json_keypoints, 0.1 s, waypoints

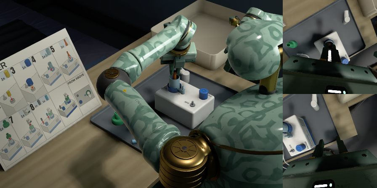R 532 -239 149, 34 5 -94, 15 -99 0, 40. L 590 -44 163, 34 -13 -93, -38 -92 -1, 10. Base. Camera -493 667 1053, 70 -38 -61, -49 -87 -2
{"right": {"points": [491.0, -245.2, 262.1, 527.6, -209.6, 149.4, 536.3, -269.2, 149.5]}, "left": {"points": [549.8, -28.3, 274.5, 584.6, -58.1, 162.5, 596.2, -30.1, 162.7]}, "base": [0.0, 0.0, 0.000]}

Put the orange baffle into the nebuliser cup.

{"right": {"points": [491.0, -245.0, 262.2, 527.5, -209.5, 149.4, 536.3, -269.1, 149.5]}, "left": {"points": [549.8, -28.2, 264.8, 586.4, -53.2, 152.8, 594.1, -34.7, 153.0]}, "base": [0.0, 0.4, -0.001]}
